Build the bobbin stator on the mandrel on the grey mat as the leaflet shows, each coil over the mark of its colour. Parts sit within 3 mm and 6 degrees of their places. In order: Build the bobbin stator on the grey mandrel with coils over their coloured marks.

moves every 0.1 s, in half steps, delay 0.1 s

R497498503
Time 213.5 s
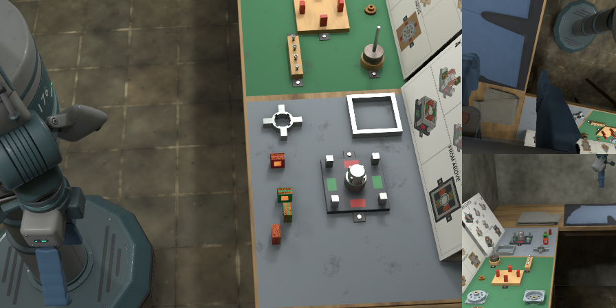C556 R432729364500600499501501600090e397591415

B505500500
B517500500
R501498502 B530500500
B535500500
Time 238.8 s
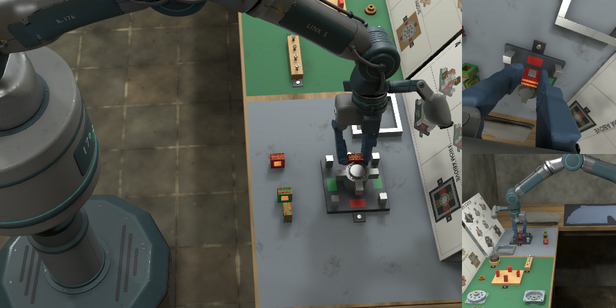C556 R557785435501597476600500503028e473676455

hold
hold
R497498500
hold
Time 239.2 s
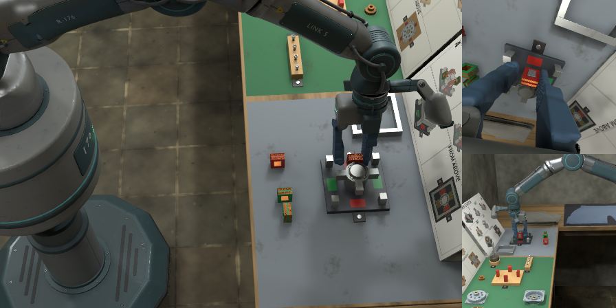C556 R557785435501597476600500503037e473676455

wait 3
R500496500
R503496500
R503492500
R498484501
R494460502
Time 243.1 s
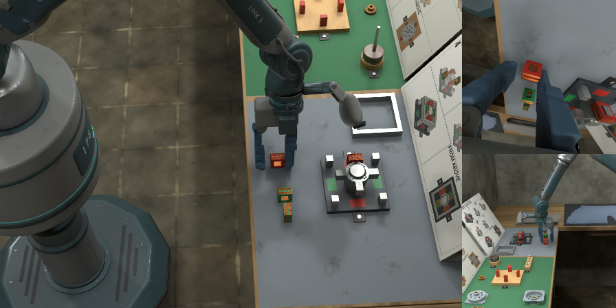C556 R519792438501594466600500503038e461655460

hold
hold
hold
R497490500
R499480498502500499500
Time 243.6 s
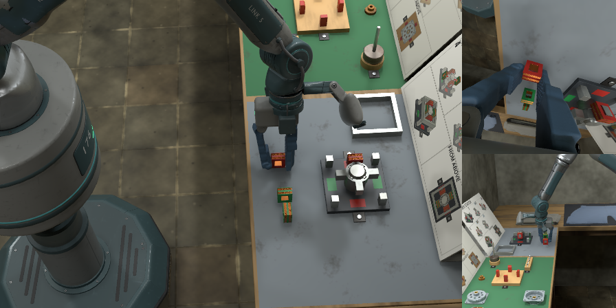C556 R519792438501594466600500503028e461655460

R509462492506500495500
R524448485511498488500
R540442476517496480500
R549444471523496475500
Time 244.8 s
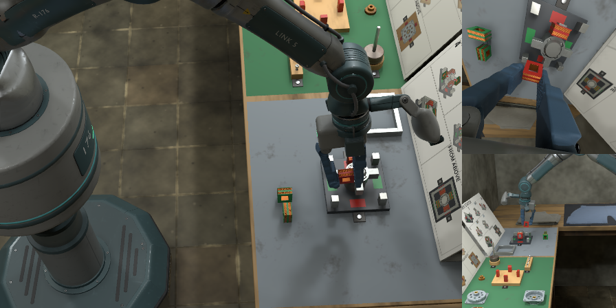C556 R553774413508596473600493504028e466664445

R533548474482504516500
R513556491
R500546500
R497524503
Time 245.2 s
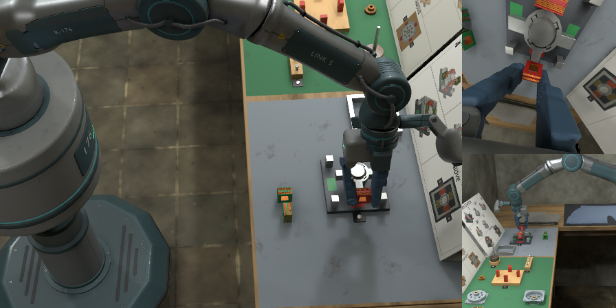C556 R558783409500594466600500502028e473678445

R497510503
hold
hold
hold
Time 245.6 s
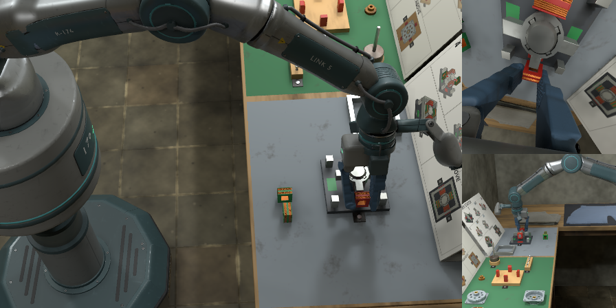C556 R558785409501594466600500502028e474680445

R497494503499500498500
R494494505
R495494507
R497496508
R498496510
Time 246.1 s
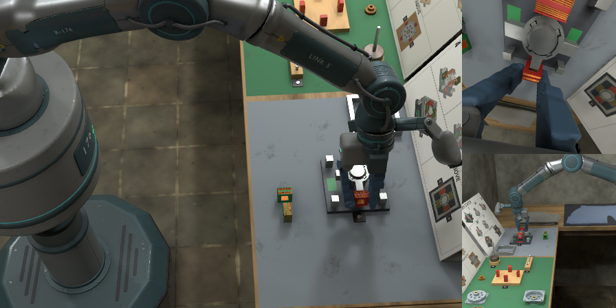C556 R557785410502594465600499502028e473679446

R498496510
R496496511
R496496514
R497496518500498500500
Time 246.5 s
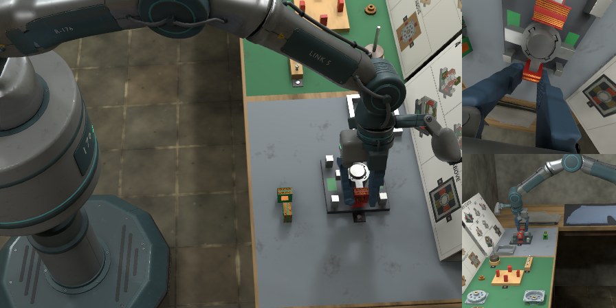C556 R557785412502594465600499502028e473678447

R497496518
R497496515
R498496513
hold
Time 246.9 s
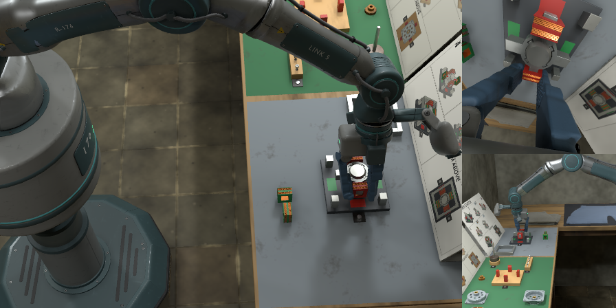C556 R557785415502594465600499503028e473678448

hold
hold
R497498500500500500510
R497498500500500500509
hold
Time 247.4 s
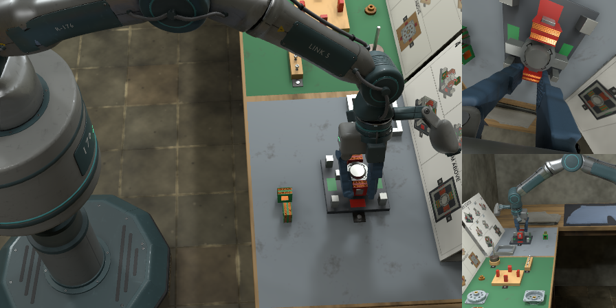C556 R557785416502594465600499503028e473678448

hold
R497496503
hold
hold
hold
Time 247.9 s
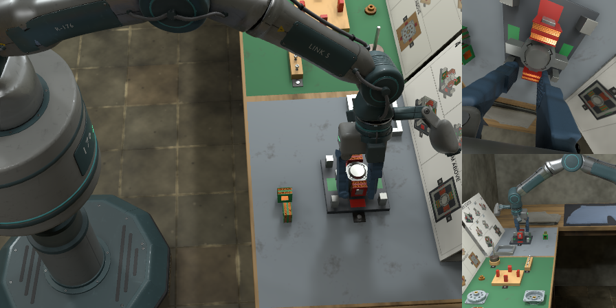C556 R557785416502594465600499503037e473678448

R501496502
R504496502
R503492500
R500484500
R496462501
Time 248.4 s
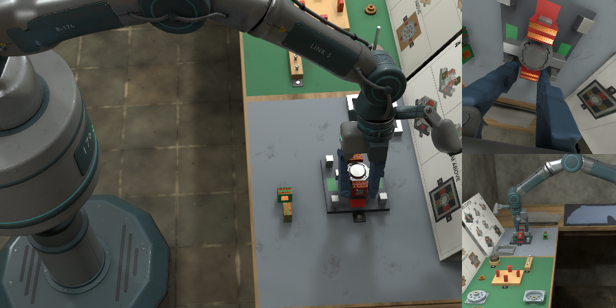C556 R558784416502594465600499503037e473678448

R489444502500500497504
R464450505509498489500
R437470504517496480500
R412490505519496479500
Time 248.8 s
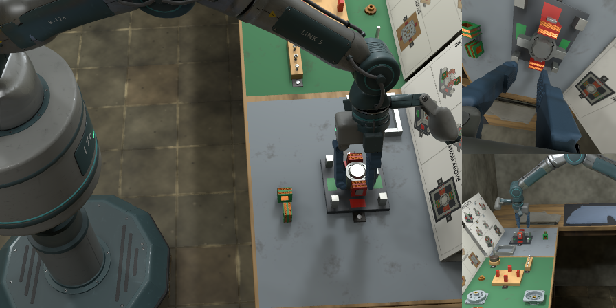C556 R552776416509595471600492504041e466663447

R400500507515498484500
R396512505503502500500
R399518503492504515500
R415522502484504522500
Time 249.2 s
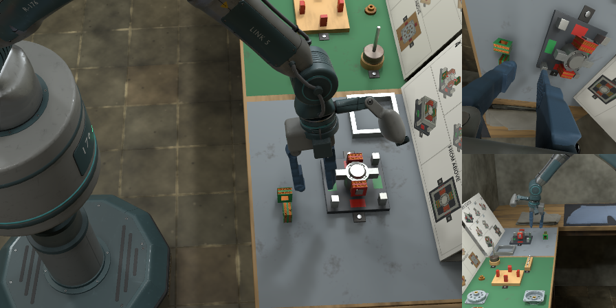C556 R532778417512596474599489504041e457650446

R433520499483504523500
R456514498487502516500
R474510501494502508500
R487502500
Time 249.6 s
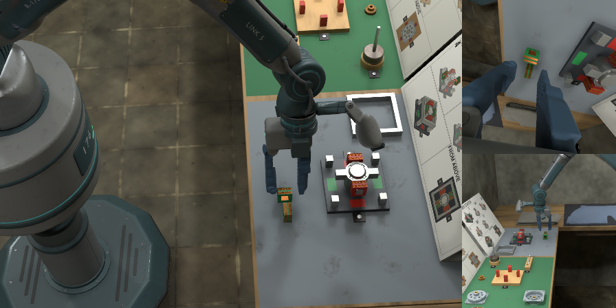C556 R523781417502594466600499503041e457651448

hold
hold
hold
R500508503
R500518503500498500500
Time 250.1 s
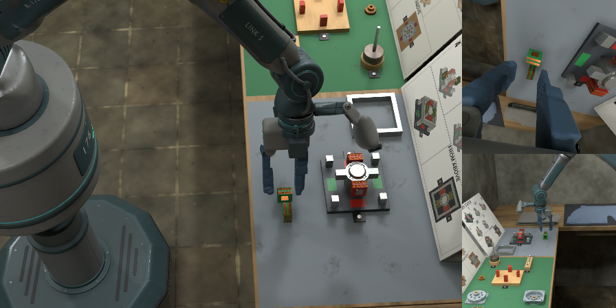C556 R522782417502594466600499503041e458651449

R498532501
R500538500
R498536501
R498528501
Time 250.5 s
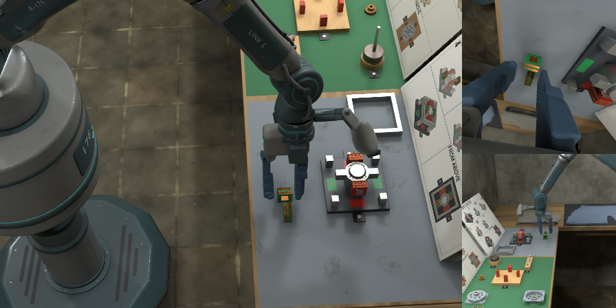C556 R523788417502594466600500504041e461656448

R493518501
R493510501
R493502501
hold
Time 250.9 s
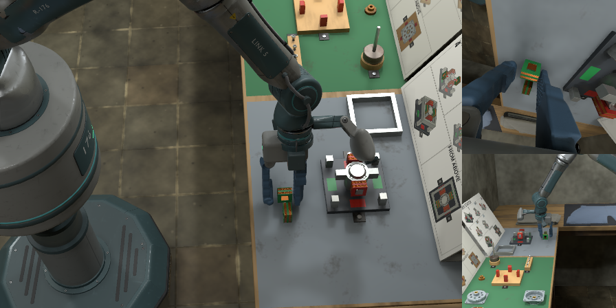C556 R522792417502594466600499504041e462657448

hold
R498498501500500500460
hold
hold
hold
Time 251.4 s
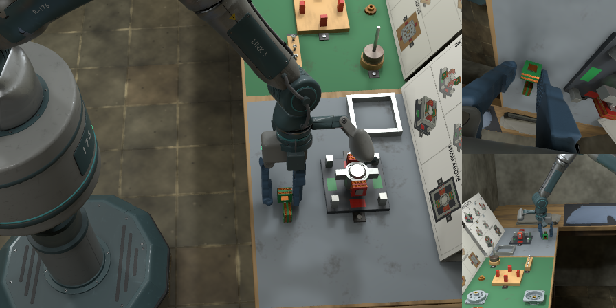C556 R522792417502594466600500504036e462657448

hold
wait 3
R497488500
R498476501
R505452503502498499500
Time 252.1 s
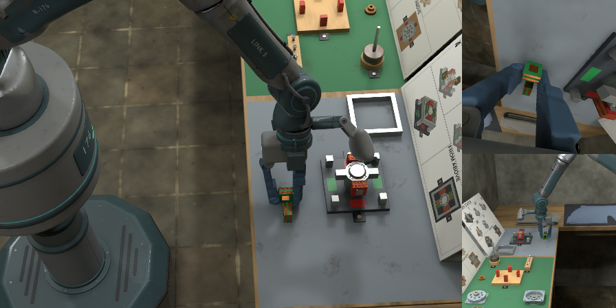C556 R522791417502594466600500504028e461656448

R515434505504492499500
R525436507507480496500
R530454511510470494500
R533470511512464492500
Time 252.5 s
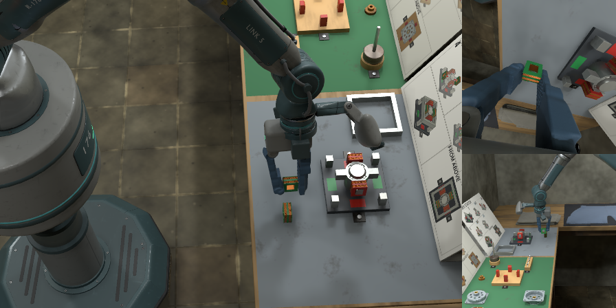C556 R526781418506595469599498513028e456649448

R536476511511462491500
R536478511509460489500
R537480513509460489500
R537480513506462489500
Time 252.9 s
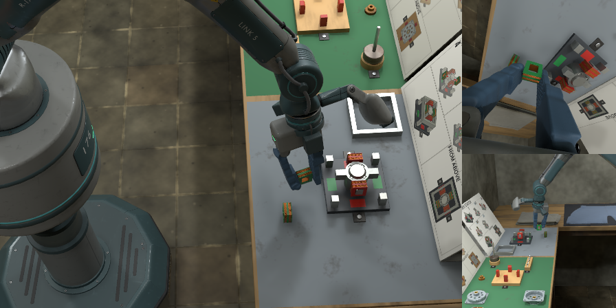C556 R533776420519596479592490538028e454647446

R539484511505462490500
R539486514502460490500
R539486514501460492500
R542486514499460493500
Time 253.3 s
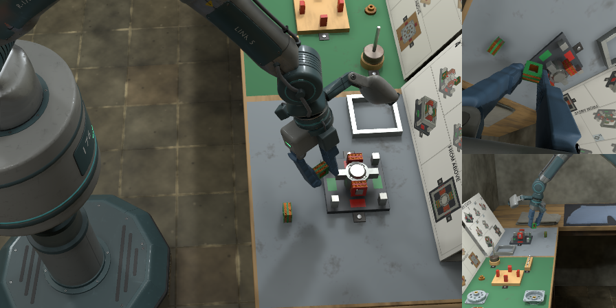C556 R541774423529595488577484561028e454647444

R542488514498460494500
R542492514495460494500
R542492514493460495500
R542494514492460497500
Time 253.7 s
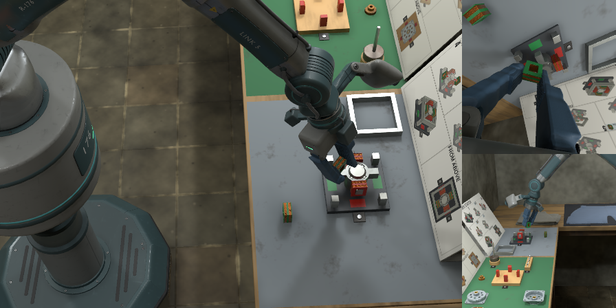C556 R549772425534594494560483578028e455649444

R542494514492460497500
R540498513490460498500
R540498513489460499500
R540502513489462502500
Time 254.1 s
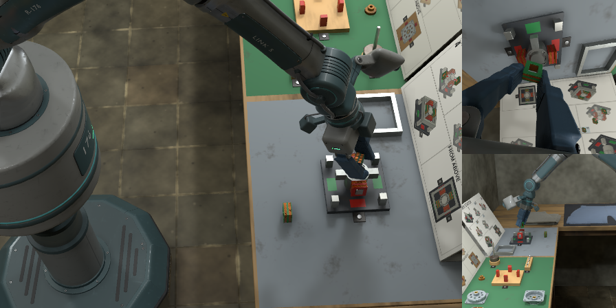C556 R558772428537593498532489594028e460655444

R540506513487462503500
R540512513487462503500
R540522513489464502500
R530542511493476501500
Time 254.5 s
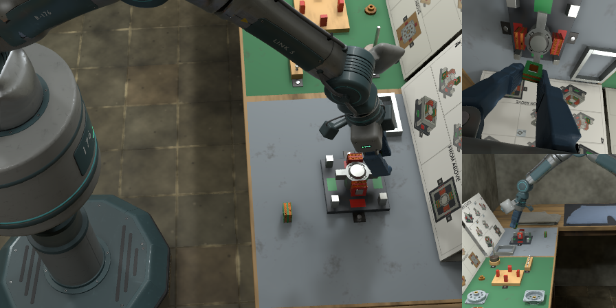C556 R567774430535594500506498600028e466664445

R515560508494488500500
R504552505
R498530501499498498500
R497508500
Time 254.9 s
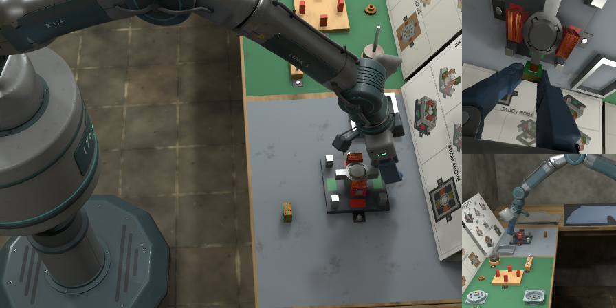C556 R571784431534594499498501600028e470671445

hold
hold
R496496501503502500500
R494496500
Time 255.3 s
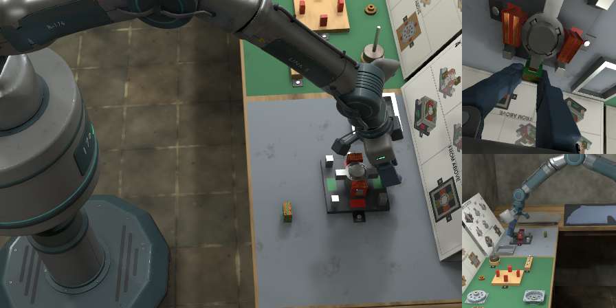C556 R570785431534594500498501600028e470671444

R492496499503502500500
R490498501
R490498501
R490498501
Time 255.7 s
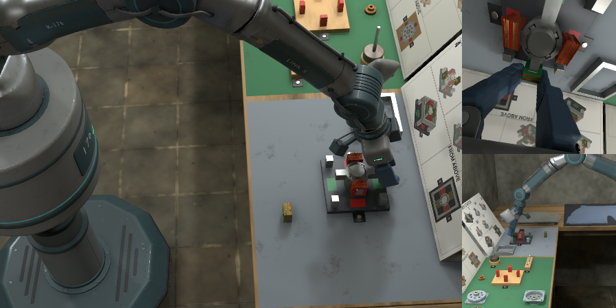C556 R569785431534594501498499600028e469670444

R487496500
R484496500
R482496500500498500500
R480496501
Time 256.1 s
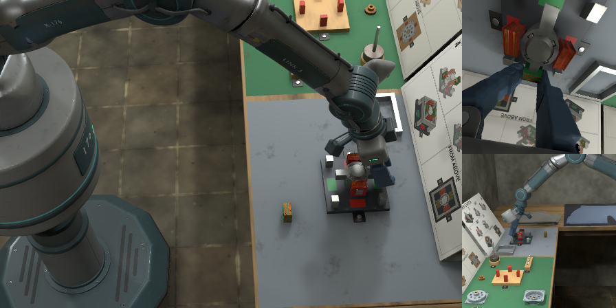C556 R567785431534594501498499600028e468668444

R483496502500498500500
R487498500
R493498501
hold
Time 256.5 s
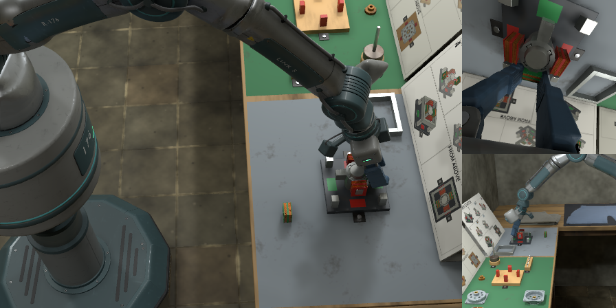C556 R564785431534594502497499600028e467667444

hold
hold
R497496500500500500510
R497496500500500500509
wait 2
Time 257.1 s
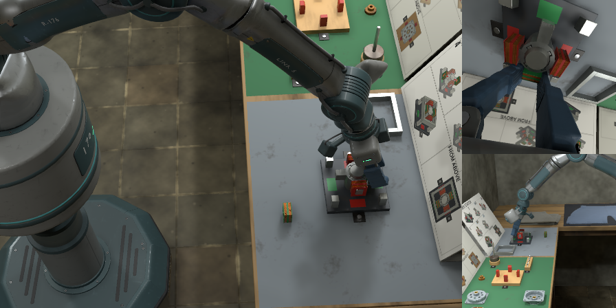C556 R564785431534594502497499600034e467666444

hold
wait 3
R498496504
R498494507
R498490507
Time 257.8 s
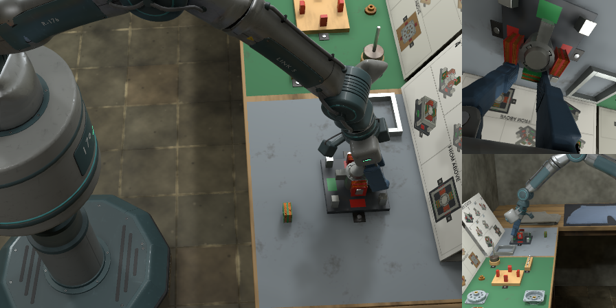C556 R564785431534594502497499600037e467666444

R497484505
R497464503
R489446499500500500504
R457444487
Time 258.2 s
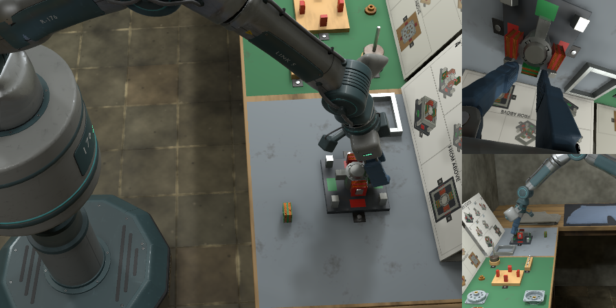C556 R564779432534594502497499600037e465662444

R423460472498500504500
R402478463498500507500
R398492461499500508500
R396502463499500508500
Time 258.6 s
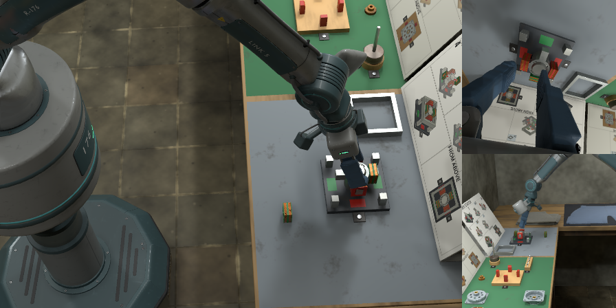C556 R549774426532595501497500600041e458653443

R396510463499500508500
R398518464498500510500
R402524466498500510500
R417526471499500508500
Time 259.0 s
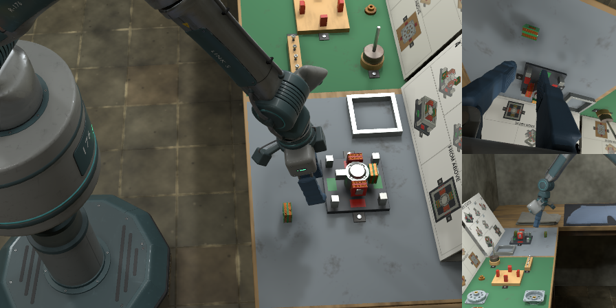C556 R527777418526596500497501600041e449644437

R438524480500500506500
R461518489
R479510494
R490504498
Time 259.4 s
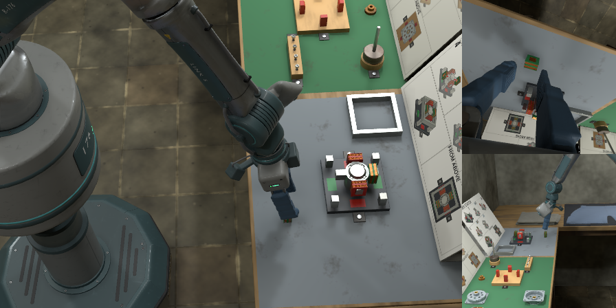C556 R518782415524597500497501600041e447643435

hold
hold
hold
R497506503
R497518503
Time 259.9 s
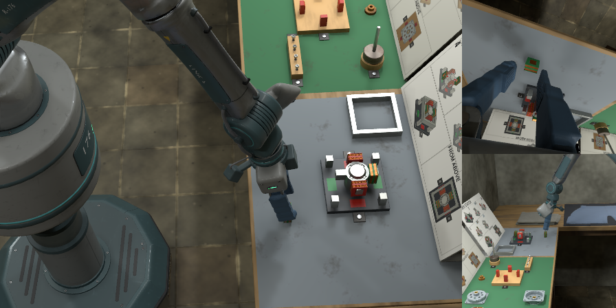C556 R518782415524597500497501600041e447644435

R497532503
R498538501
R497536500
R497528500
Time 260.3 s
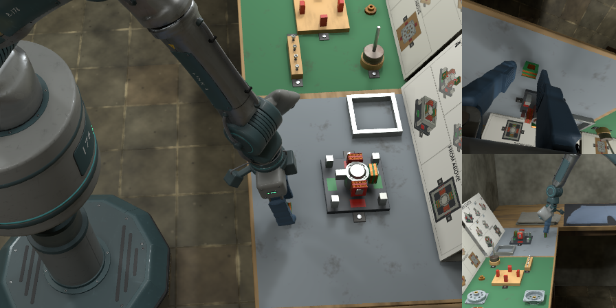C556 R518789415524597500497501600041e452648433

R499518498
R497510497
hold
hold
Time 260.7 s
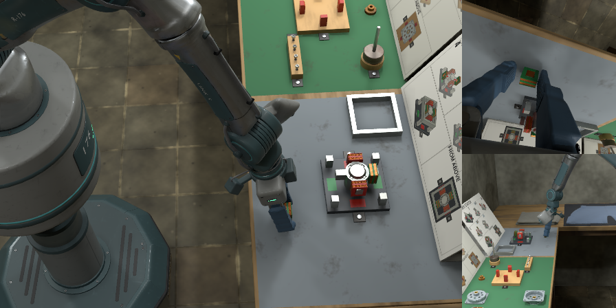C556 R518793414524597500497501600041e453650432

hold
R498496501500500500460
hold
hold
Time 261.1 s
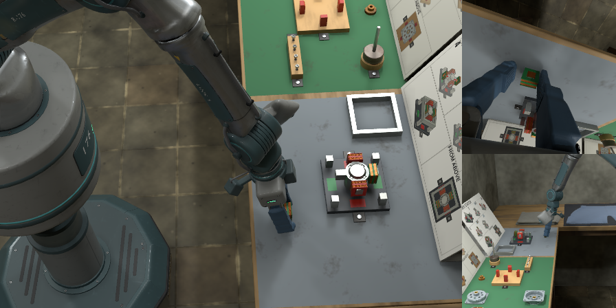C556 R518793414524597500497501600029e453650432

hold
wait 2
R498492501
R500484503
R509468511497500497500
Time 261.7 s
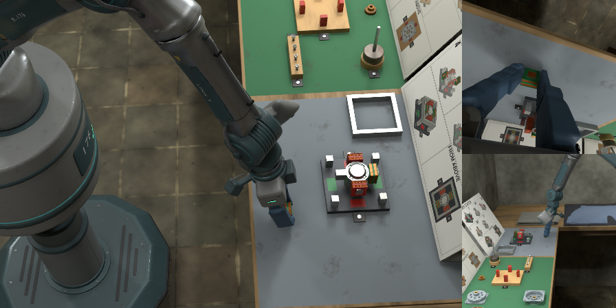C556 R518792414524597500497500600028e453650432

R520456520496500495500
R540452537492502494500
R559456552492502494500
R571470563499500498500
